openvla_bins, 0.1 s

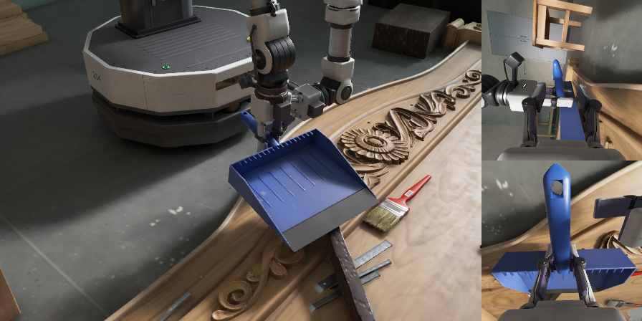R 62 -31 1056, -1 80 60, 80 -35 48, 20. L 73 -101 1113, -78 38 -49, -4 75 66, 56. Camera 777, -1 -81 -58

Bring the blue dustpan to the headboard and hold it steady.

130 129 128 127 127 126 1 127 129 128 128 128 128 149
